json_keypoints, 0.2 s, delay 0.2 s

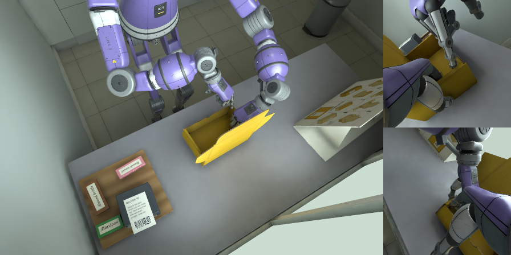R 419 67 90, -12 -6 -99, 86 49 -13, 73, tips 15 -12 123, 16 109 123, 6 44 74, -10 40 66. L 522 105 25, 0 -5 -100, 4 100 -5, 5, tips 15 -38 123, 20 -58 125, 4 -57 124, -12 -56 120. Base. Camera 806 -300 935, -35 22 -91, 48 88 3
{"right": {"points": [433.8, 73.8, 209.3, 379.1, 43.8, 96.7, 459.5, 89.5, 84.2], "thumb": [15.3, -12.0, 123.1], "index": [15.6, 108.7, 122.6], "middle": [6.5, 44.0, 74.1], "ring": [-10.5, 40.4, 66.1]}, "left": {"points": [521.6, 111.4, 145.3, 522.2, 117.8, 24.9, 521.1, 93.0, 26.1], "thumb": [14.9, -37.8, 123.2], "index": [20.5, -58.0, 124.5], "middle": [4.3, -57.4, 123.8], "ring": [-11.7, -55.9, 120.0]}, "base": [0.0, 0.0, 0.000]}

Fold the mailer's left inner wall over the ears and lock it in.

{"right": {"points": [443.1, 77.5, 216.6, 382.7, 43.7, 108.6, 460.1, 86.6, 89.8], "thumb": [14.9, -11.5, 123.6], "index": [16.1, 102.5, 124.9], "ring": [-10.5, 40.4, 66.0]}, "left": {"points": [522.9, 111.1, 145.2, 523.2, 114.8, 24.8, 522.2, 94.9, 25.9], "thumb": [14.1, -49.0, 119.4], "index": [20.2, -48.9, 121.1], "middle": [4.5, -54.1, 122.1], "ring": [-12.3, -54.8, 119.5]}, "base": [0.1, 0.0, 0.000]}
